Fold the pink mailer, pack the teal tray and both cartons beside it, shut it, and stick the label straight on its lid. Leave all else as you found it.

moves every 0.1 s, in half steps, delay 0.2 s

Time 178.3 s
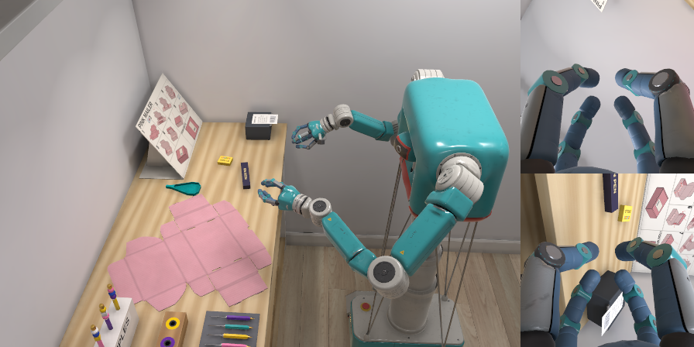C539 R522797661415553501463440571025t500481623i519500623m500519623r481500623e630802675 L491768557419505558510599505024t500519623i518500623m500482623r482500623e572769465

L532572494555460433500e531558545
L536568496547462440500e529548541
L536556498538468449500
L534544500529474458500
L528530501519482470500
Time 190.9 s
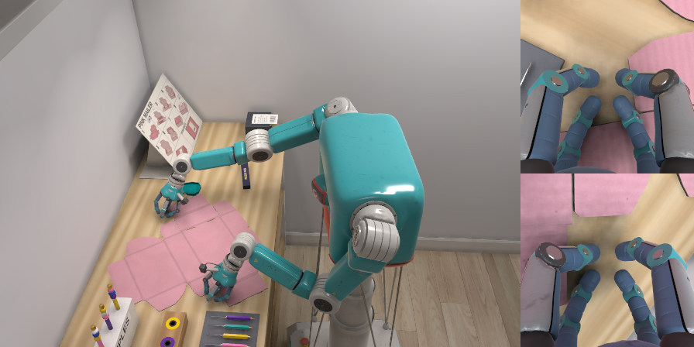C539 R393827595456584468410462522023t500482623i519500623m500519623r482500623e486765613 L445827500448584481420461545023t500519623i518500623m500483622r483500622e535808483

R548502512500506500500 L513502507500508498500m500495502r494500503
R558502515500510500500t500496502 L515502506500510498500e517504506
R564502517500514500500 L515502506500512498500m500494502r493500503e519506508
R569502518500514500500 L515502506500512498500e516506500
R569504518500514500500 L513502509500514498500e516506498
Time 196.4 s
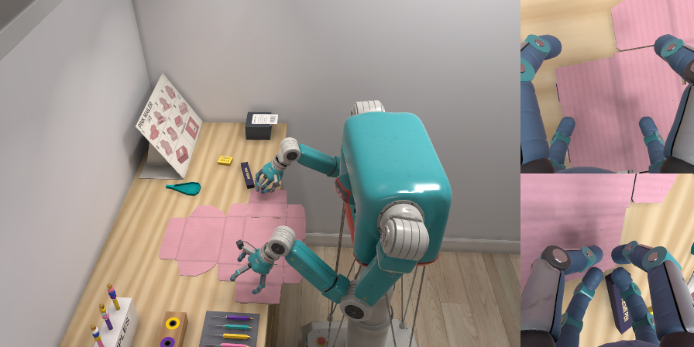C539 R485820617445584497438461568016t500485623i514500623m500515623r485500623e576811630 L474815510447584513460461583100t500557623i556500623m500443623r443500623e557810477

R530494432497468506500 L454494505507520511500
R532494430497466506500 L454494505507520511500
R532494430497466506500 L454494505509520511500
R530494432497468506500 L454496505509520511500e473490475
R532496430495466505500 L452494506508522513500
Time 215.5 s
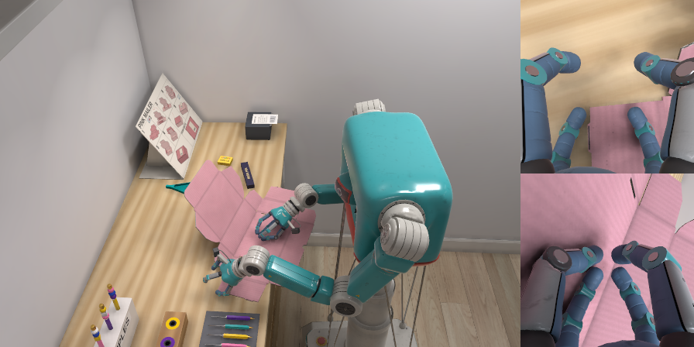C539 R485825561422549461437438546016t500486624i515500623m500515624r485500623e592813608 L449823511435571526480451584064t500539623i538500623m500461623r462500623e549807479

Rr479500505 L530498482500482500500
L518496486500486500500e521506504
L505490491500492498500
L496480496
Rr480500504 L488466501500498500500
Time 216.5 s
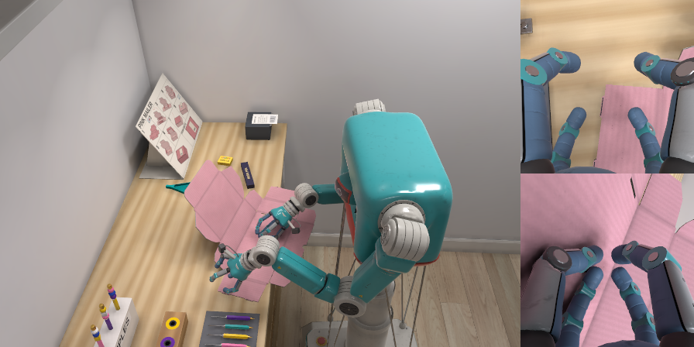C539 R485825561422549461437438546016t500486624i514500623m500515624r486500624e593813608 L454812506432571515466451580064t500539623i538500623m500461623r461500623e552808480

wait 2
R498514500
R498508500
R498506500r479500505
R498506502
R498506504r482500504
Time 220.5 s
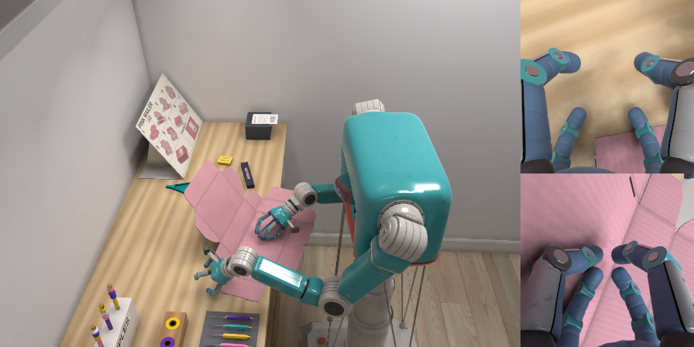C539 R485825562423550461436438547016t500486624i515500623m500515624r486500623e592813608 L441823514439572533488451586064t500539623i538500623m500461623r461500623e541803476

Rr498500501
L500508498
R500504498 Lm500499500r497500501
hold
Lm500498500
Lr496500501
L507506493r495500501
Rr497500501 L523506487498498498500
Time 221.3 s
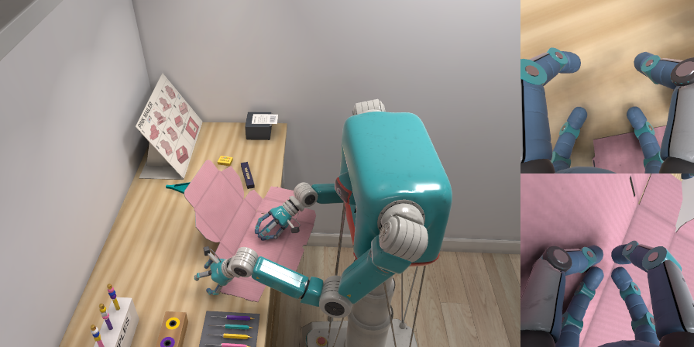C539 R485825562423550461437438547016t500486624i514500623m500515624r486500623e592813608 L441824515438572533488450586063t500539623i538500623m500462623r463500623e541803476

L534506480498492498500r494500501
L537506475500486498500m500497501r493500501
L537504475500482498500m500496501r492500501
L535504476498482500500r491500501
Rr495500502 L538504477498482500500r491500501
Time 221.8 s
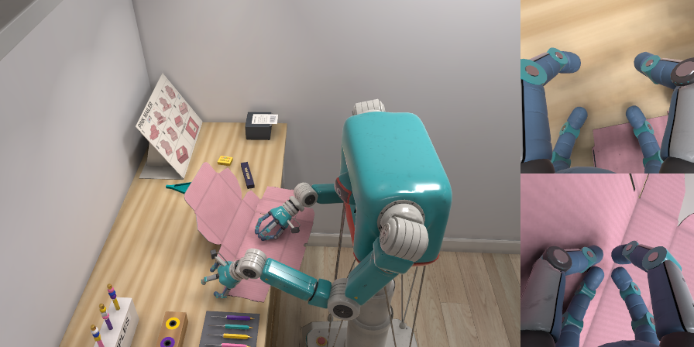C539 R485825561423550461436439547016t500486624i514500623m500515624r487500623e592813608 L448824510437572528482451585062t500539623i538500623m500463623r465500623e547806476

L538506477500482498500r491500501
L532504480500484498500m500496500r490500501
R500502500r494500502 L522500483500486498500
L509494489e508502501
L496484496498496500500m500498500r491500501e490498497
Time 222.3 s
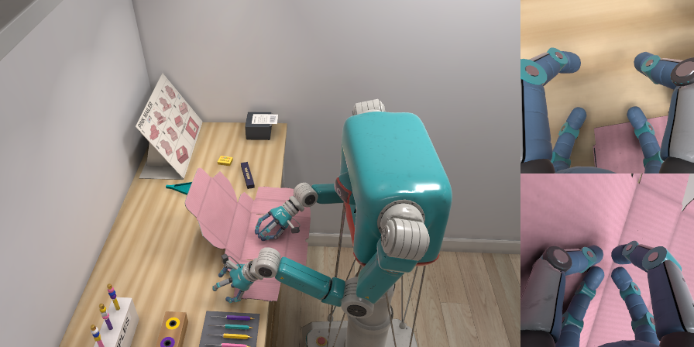C539 R485825561423550461436439547016t500486624i515500623m500515624r487500623e592813608 L456824505433572517468451581064t500539623i538500623m500461623r462500623e557810480

L488466499m500502500
R500502500r494500502 L486450502r501500500
L490456501r506500499
Rr493500502 L496478500r507500499
Lm500501500
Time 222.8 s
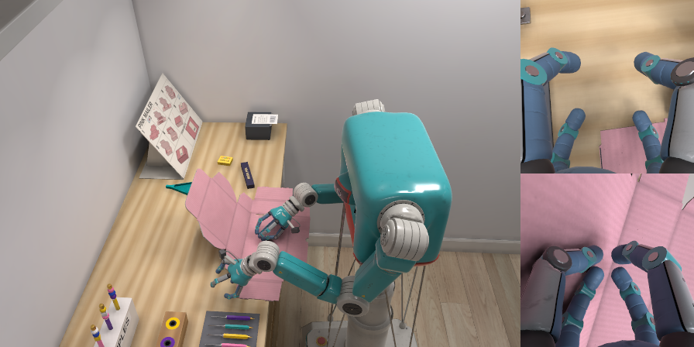C539 R485825561423550461436439547016t500486624i514500623m500515624r486500623e592813608 L454816504432572515466451580065t500539623i538500623m500460623r455500624e555809480

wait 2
R498502500 L498498500
R492502499 L494498499 B497500499
R486502500 L488498497 B494500498
R484502500 L486498498 B492500496
R478504499r494500501 L480498498 B490500494
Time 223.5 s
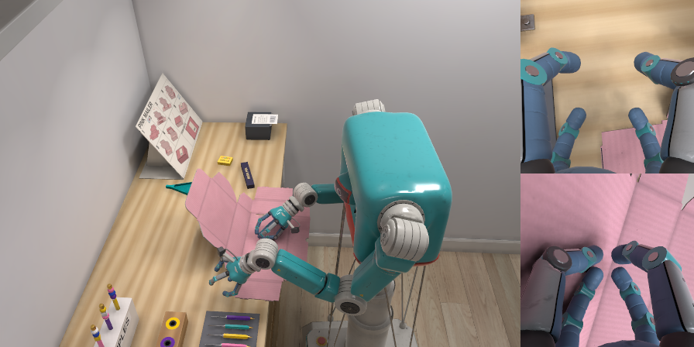C539 R484825561423550461436439547016t500486624i515500623m500515624r485500623e592813608 L454815504433572515466451581064t500539623i538500623m500461623r461500623e553808481

R476504499 L476496499 B488500493
R474502499 L475496497500498500500 B486500493
R472502499500498500500 L477496495 B485500493
R474502499r492500503 L477496493500498500500 B486499494
R473502497 L477496493e479492490 B487499494
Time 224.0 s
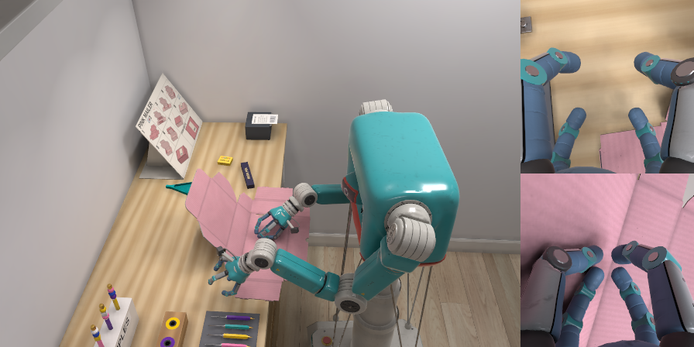C539 R484825561422550461437439547016t500486624i515500623m500515624r487500622e593813607 L453815505433573516467452581064t500539623i538500623m500461623r461500623e553806481

R475502497500498498500 L479498494500498500500e483494490 B488499493
R482502498 L483498496 B490499494
R488502499 L491498495 B493499495
R492502499 L495496495 B496498496
R496504498 L497498494500498500500
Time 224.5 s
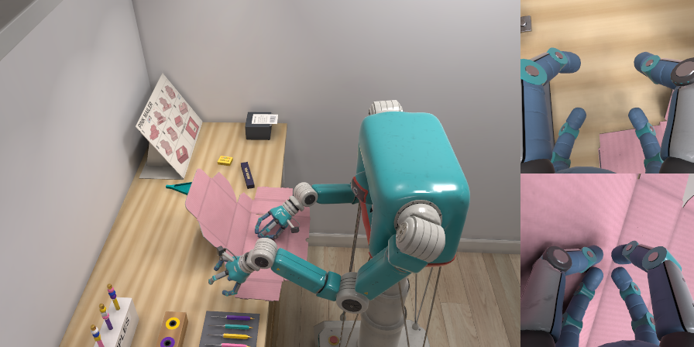C539 R485825562423550461437439547016t500486624i515500623m500515624r485500623e593814607 L454815505433573516466452581064t500539623i538500623m500461623r461500623e554804480

R500502498500498500500 L502498496
R500502498 L504498498
R500502496 L502498496
L502498496500498500500
Rr494500502
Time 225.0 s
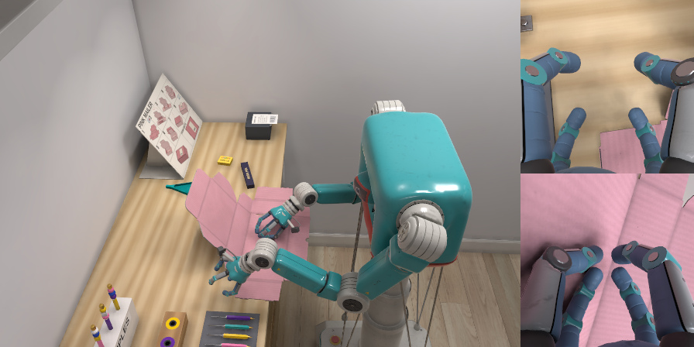C539 R485825562423550461437438547016t500486624i514500623m500515624r485500623e593814607 L454815504433573516466452581064t500539623i538500623m500461623r461500623e554804480

Rr495500502
hold
R498502498
Rr496500502
R500500498t500494500i506500501m500505500r491500501 L502496500500504500500t500494500i494500500m500506500r506500500 B500500500
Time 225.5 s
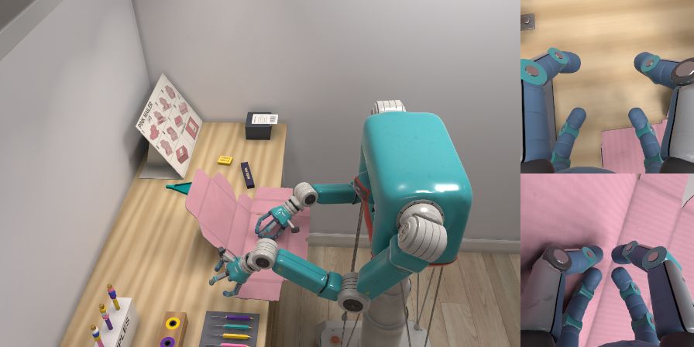C539 R485825562423550461437438547016t500486624i514500623m500515624r484500624e593814607 L454815504433573515466452580064t500539623i538500623m500461623r461500623e554804480

R500490500t500488500i512500501m500512500r483500500 L508492501496518502500t500488500i488500500m500512500r512500500
R502482500i511500500r481500499 L512486503495530505500t500488500i488500500m500512500r512500500
R502476502r483500499 L514484502495534505500t500488500i488500500m500513500r513500500
R504474502r493500499 L514484502495534505500t500488500i488500500m500513500r513500500
R508476501r504500500 L514486502495534505500t500489500i488500500m500512500r513500500
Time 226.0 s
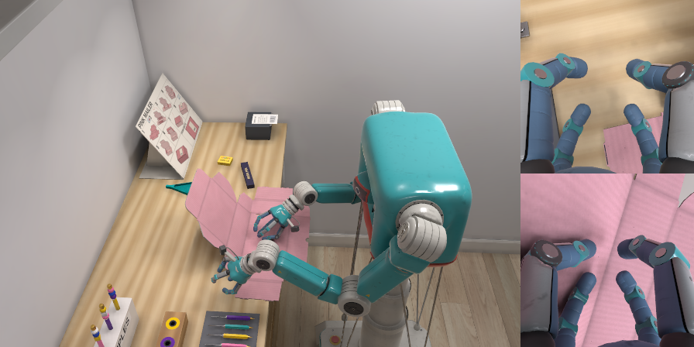C539 R485823561423550461436439547034t500476624i523500623m500523623r472500624e592814606 L455813504434572522477453585045t500529623i529500623m500470623r470500623e555804477

R513478505498498500500r508500500 L514486502495536507500t500493497i490500496m500510496r510500496
R517482506 L514484502495534507500t500499499i498500499m500502499r502500499
R519484508 L512484503495534505500t500495498i493500497m500508497r508500497e487494461
R523484509500498502500r502500500 L512484503495536505500t500486494i482500491m500519490r519500490
R525486511 L514484500493536505500t500478487i470500480m500530479r530500479
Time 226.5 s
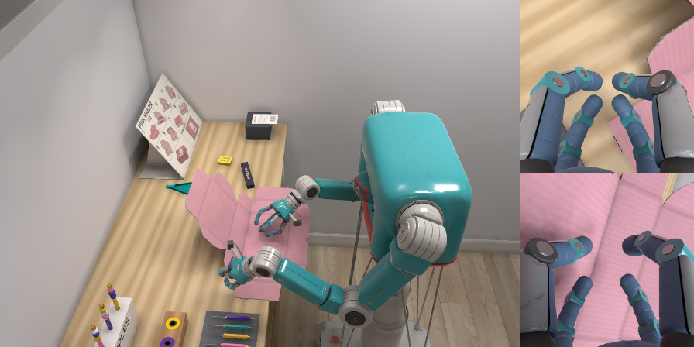C539 R487818563423550460436439547040t500474624i526500623m500527624r471500623e593814607 L459810506440570539509457590017t500515622i515500621m500485621r485500622e554804468

R530490513500496500500 L512482503495534507500t500505502i506500503m500494503r494500503
R536492514500496500500 L513482505495534505500t500508504i509500505m500492505
R538494516498496502500 L512484503495534505500t500507504
R538494516 L512484503495534505500
R538494516500498502500 L512484503495534505500
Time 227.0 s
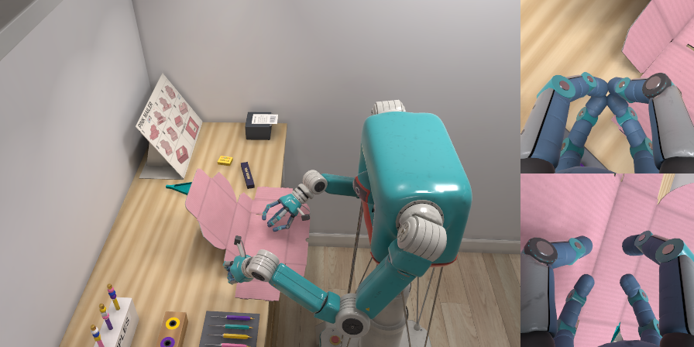C539 R495815566424549458435439545040t500474624i526500623m500527624r473500623e599814611 L463805507452569553541464584009t500512621i510500621m500489621r490500621e549802459

R538494516500496502500 L512484503495534505500
R538494516 L513486505495534505500
R538494516498496500500 L515488506495534505500
R538494514 L515490508493534507500
R538496514498496502500 L518492514494530503500
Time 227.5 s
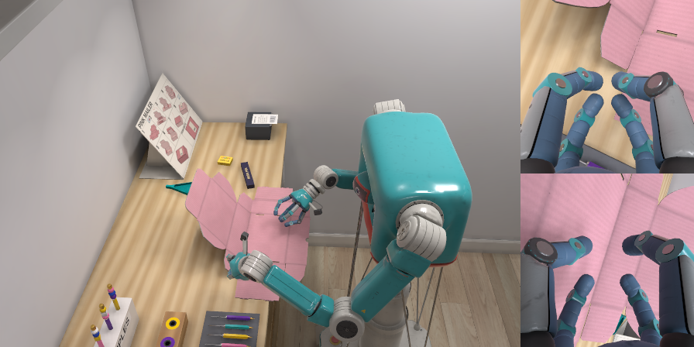C539 R505814570424548456435438544040t500474624i526500623m500527624r473500623e610812617 L466802508467570563568471568016t500515623i514500623m500486623r485500623e544797453

R540498511498496504500 L527496527497512492500
R540500511498496504500 L539502542498494482500
R539500509498496502500 L551514560497484476500
R539502509498496502500 L557520574497482472500
R541504509496496504500 L556524578496482470500
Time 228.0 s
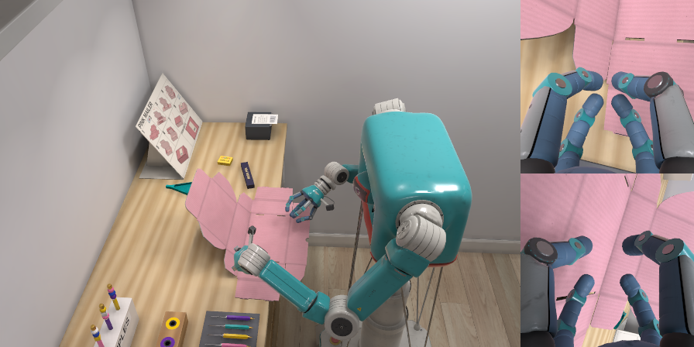C539 R516814574425546452435437542040t500474624i526500623m500527624r473500623e621809624 L473801514481574565577470556016t500515623i515500623m500486623r485500623e542796454

R541504507496496504500 L542528582497484474500
R539504505496496504500 L518534584496494486500
R537504506498496504500 L496536587496504496500
R537504508498496504500 L484538586496508500500
R533504506496496502500 L481538579496508500500
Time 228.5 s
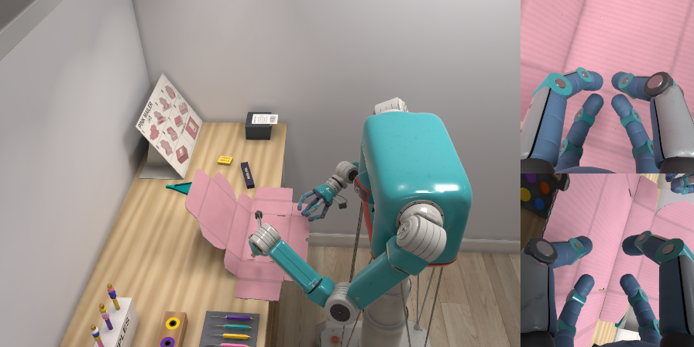C539 R527815576425542448435436542040t500474624i526500623m500527624r473500623e633802632 L485809536490579560561457567016t500515623i515500623m500486623r485500623e544799469

R529504505498496502500 L488538554
R525504503498498502500 L493538527
R525502503498498502500 L497540508
R523502503498498502500 L500534502
L502518500500502500500
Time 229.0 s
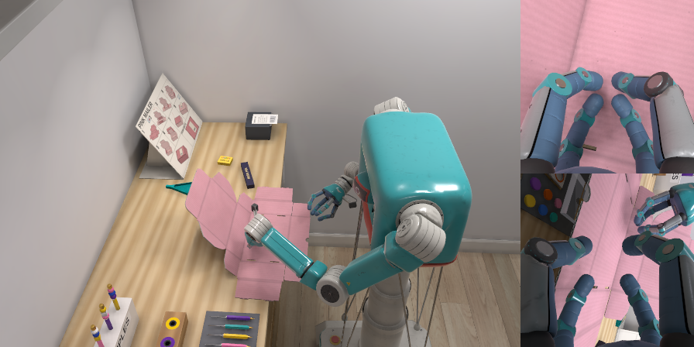C539 R535816578426539445436435541040t500474624i526500623m500527624r473500623e640795639 L482821554494581558564458565016t500515623i515500623m500486623r485500623e541795480

hold
hold
L500496500
hold
hold
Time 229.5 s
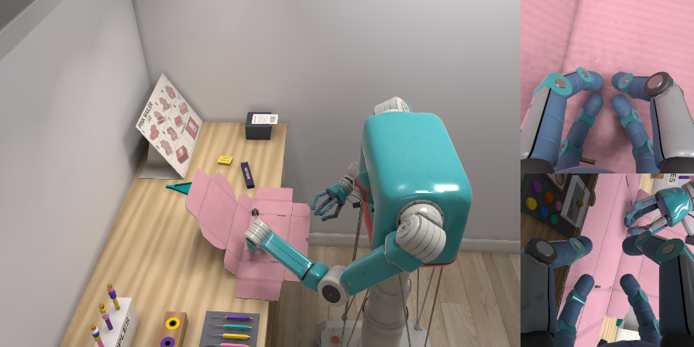C539 R538817578426537444436435541040t500474624i526500623m500527624r473500623e642792641 L482825554494581558564458564016t500515623i515500623m500486623r485500623e542796481

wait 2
L500500500
R500498498 L500504500
L502508500
L502512500r500500501
L502516500
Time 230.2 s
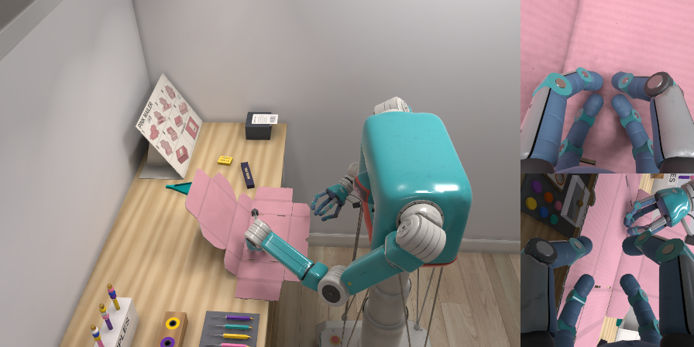C539 R538817578426537444436435541040t500474624i526500623m500527624r473500623e642792641 L481826554494581559564458564015t500515623i515500623m500486623r485500622e542796481

L500518500m500497501r498500502
L502518500m500496502r496500503
Lm500495503r494500503
L502516500m500494504r493500504
Lm500493504r492500504
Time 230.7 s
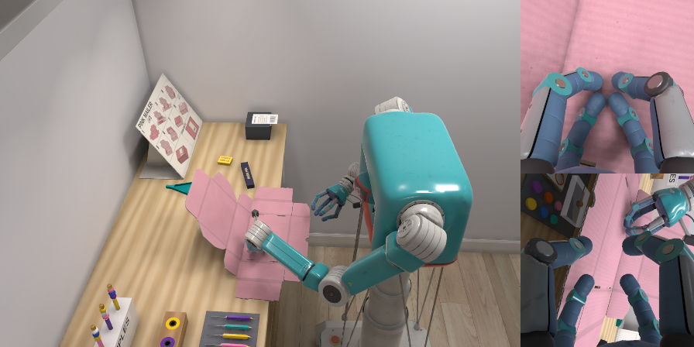C539 R538817578426537444436435541040t500474624i526500623m500527624r473500623e642792641 L481827554493581559565459564012t500515623i515500623m500489621r490500621e542796481

Lm500492504r491500504
R500506498 L502518500m500491505r490500505
R505532487 L502520500m500490505r489500505
R503554471 L502522500m500489505r488500505
R490556453 Lm500488505r487500505
R473546445 Lm500487505r486500505
R457524459 Lr485500506
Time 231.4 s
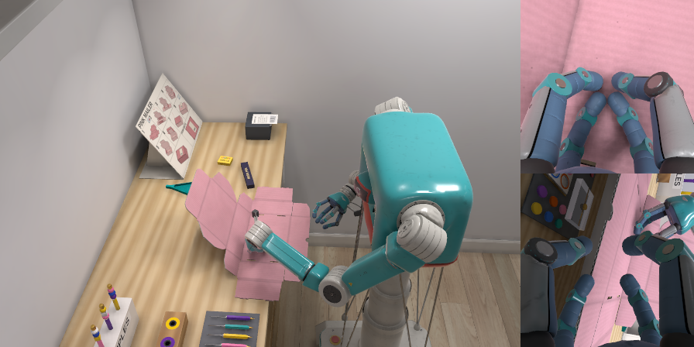C539 R539825573426537444436435541040t500474624i526500623m500527624r473500623e642794638 L481827554493580559565459564012t500515623i515500623m500489621r490500621e542796480

R450498482 Lm500486506r484500506
R457474497504500496500 Lm500485506r483500506
R470456502505500493500 Lm500484506r482500506
R476444503507500489500 Lm500483506r481500506
R474440503509500487500 Lm500482507r480500507
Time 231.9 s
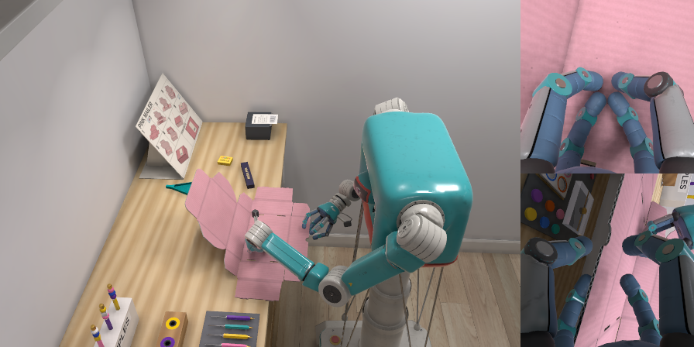C539 R528826565427540445435435540040t500474624i526500623m500527624r473500623e633803627 L481826554493580559565459564012t500515623i515500623m500489621r490500621e542796480

R462440504511500489500 Lm500481507r479500507
R450448504511500489500r505500499 Lr477500507
R440460505511500489500r506500498 Lm500480507r477500507
R436472506509500491500r507500498 Lr476500507
R434486508505500495500r507500498 Lm500479507r476500507
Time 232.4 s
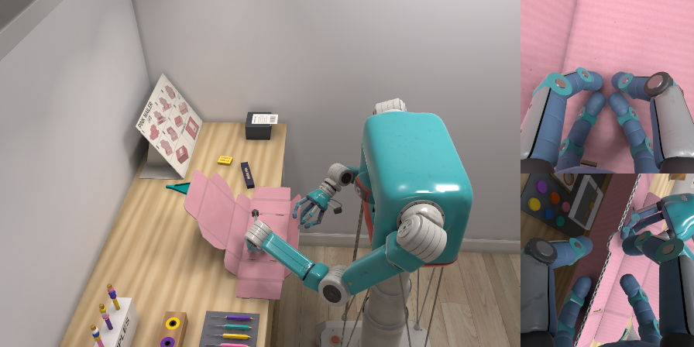C539 R520813567432553449427441534040t500474624i526500623m500527624r469500624e621810620 L481826554493580559565459564013t500515623i515500623m500489622r489500622e542796481

R435500510502500498500r506500499 Lm500478507r475500507
R441512509 Lm500478506r474500506
R451518508 Lm500477506
R472512503r499500501 Lr473500506
R488504501r497500502 Lm500476507r473500507
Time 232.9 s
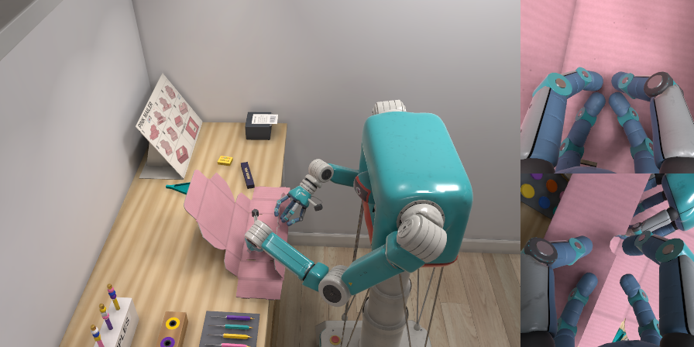C539 R504813569435558451425443533040t500474624i526500623m500527624r478500621e601813619 L481826555493580559565459564013t500515623i515500623m500488622r488500622e542796481

Rr495500502 Lr472500507
R500498500r494500502 Lm500476507
R516490498r493500502 Lm500475506r472500507
R534484496r493500502 Lr471500507
R542486495r492500502 Lm500474506
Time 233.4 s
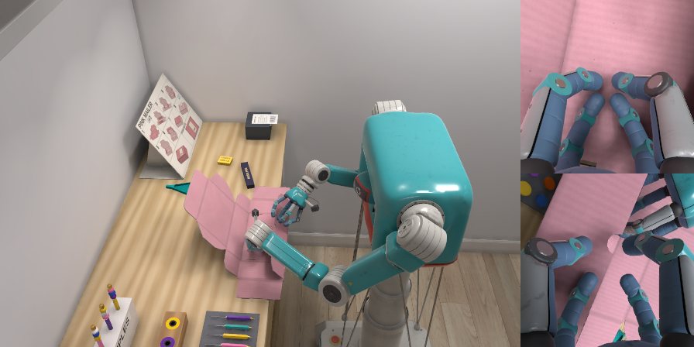C539 R503813569435557451425442533040t500474624i526500623m500527624r478500622e598813619 L481826555493580559565458564014t500515623i515500623m500487622r488500622e542796481

R545490493r493500502 Lr470500507
R545500493498500504500r493500502
R546508495495500507500 Lm500474507r470500507
R542512495495500507500r497500501 Lr469500507
R532512494496498504500r502500499
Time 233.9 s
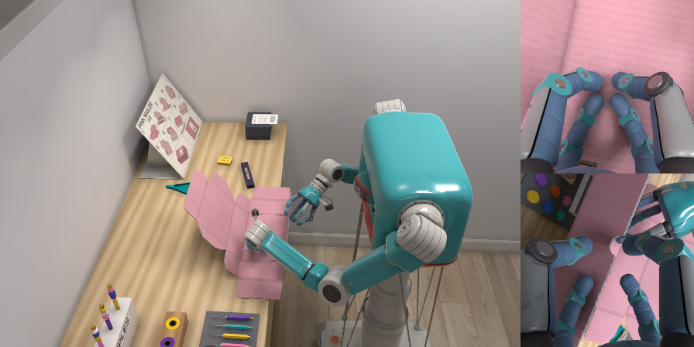C539 R515811567433555450426441533040t500474624i526500623m500527624r471500624e610812618 L481826555493580560565458564015t500515623i515500623m500486622r487500622e542796481

R516506498r504500499 Lm500474506
R502502500498500500500 L504526496m500474506r469500506
hold
R498498500 Lm500474506r468500506
R501500508t500507499i494500500m500493499r507500499
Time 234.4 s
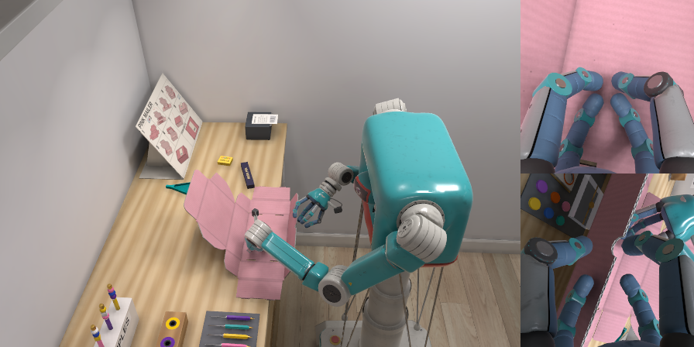C539 R521813566432552449428440535040t500474624i526500623m500527624r472500624e621810620 L481826555493580560565458564016t500515623i515500623m500486623r486500623e542796481

R510506533500502500500t500510499i490500500m500489499r511500499 Lm500474506
R517512562500504502500t500510496i486500495m500485494r515500494 L504526496
R524516582498506502500t500503500i497500500m500497500r503500500 Lr468500506
R524520588498506502500t500502501i497500501m500498501r502500501 Lm500474506
R520526588498506502500 Lr468500506
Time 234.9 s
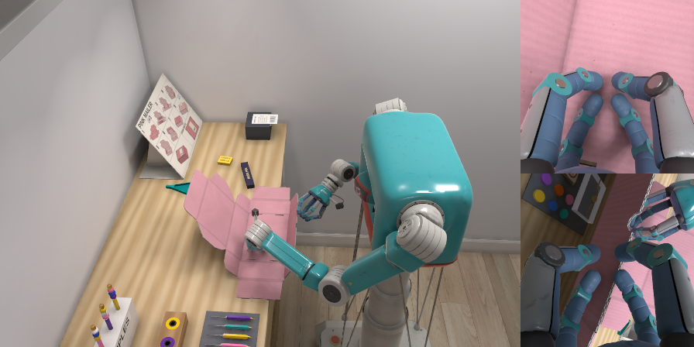C539 R524815576430551450429439536018t500484621i516500621m500515621r484500621e625807626 L481826555493580560565458564016t500515623i515500623m500485623r486500623e542796481

R511534589498508502500i498500500r502500500 Lm500474506
R494542583500510500500t500512494i483500490m500483491r517500491
R478544573500510500500t500501499i497500499m500498499r502500499
R470528552500506500500t500507497i489500495m500490495r510500496 Lr468500506
R472512532500504500500t500509495i486500492m500486491r513500492
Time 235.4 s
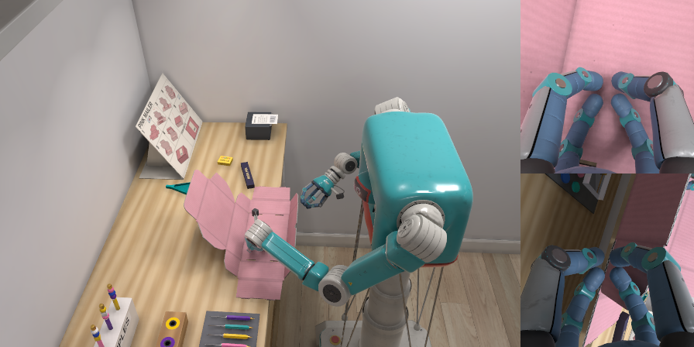C539 R527825600426550455433439542006t500490620i509500619m500509620r491500619e635795645 L481826555493580560565458564016t500515623i515500623m500485623r486500623e542796481

R483502512t500496502i507500503m500506503r494500503 L503526494
Ri509500504r492500504
R498498500t500494503i508500504m500507504
Rr496500502
hold
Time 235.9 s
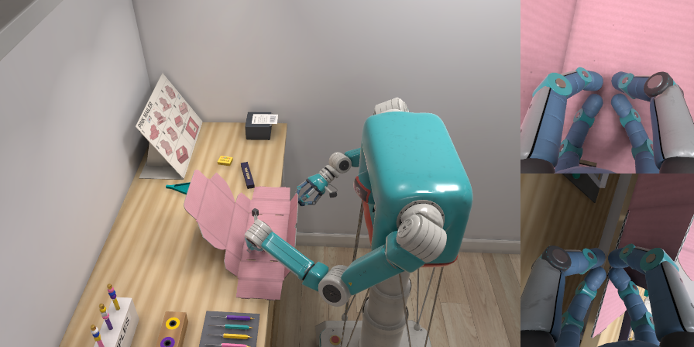C539 R522828606425550457434439544013t500487622i512500622m500513622r488500622e631794650 L481826555493580560565458564016t500515623i515500623m500485623r485500623e542796481

Lr467500506
R498500498
Lm500475506
R498500500
hold
